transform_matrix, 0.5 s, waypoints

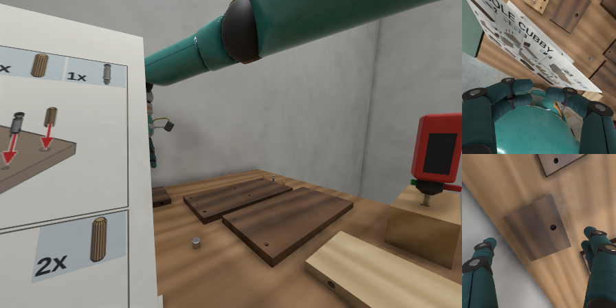R 655 -93 96, 0 -1 -100, -92 39 0, 126, tips 0 -75 145, 12 75 146, -12 74 146. L 275 108 350, 1 0 -100, 47 -88 0, 17, tips 0 18 130, 12 -16 130, -12 -16 130. Base. Camera 173 -52 197, 82 -56 -14, -56 -83 0
right matrix: -0.391 -0.920 -0.004 0.655 -0.920 0.391 -0.009 -0.093 0.010 0.000 -1.000 0.096; gripper: 0.126; thumb: 0.000 -0.075 0.145; index: 0.012 0.075 0.146; middle: -0.012 0.074 0.146
left matrix: 0.882 0.472 0.009 0.275 0.472 -0.882 0.003 0.108 0.009 0.001 -1.000 0.350; gripper: 0.017; thumb: 0.000 0.018 0.130; index: 0.012 -0.016 0.130; middle: -0.012 -0.016 0.130
base: 0.000 0.000 0.000

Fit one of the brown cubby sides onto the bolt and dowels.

right matrix: -0.010 -1.000 -0.005 0.664 -1.000 0.010 -0.011 -0.073 0.011 0.005 -1.000 0.068; index: 0.012 0.074 0.146
left matrix: 0.881 0.473 0.007 0.274 0.473 -0.881 -0.003 0.108 0.005 0.006 -1.000 0.349; thumb: 0.000 0.019 0.130; middle: -0.012 -0.017 0.130
